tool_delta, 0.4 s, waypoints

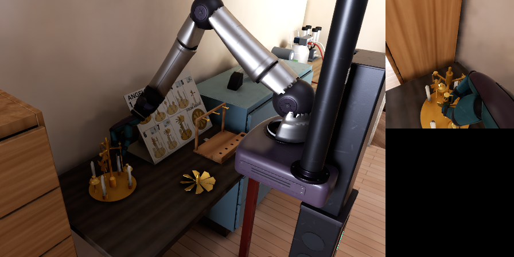R -244 596 895, 0 85 -53, -100 0 0, 0, tips 15 37 124, 17 50 125, 7 45 65, -10 41 58, -22 41 52. Base. Camera 740, 1 49 87, 100 -2 0

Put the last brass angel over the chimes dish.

R500500504500500500501t501507498i501494498m500500500r500499501l501499500 B500500500
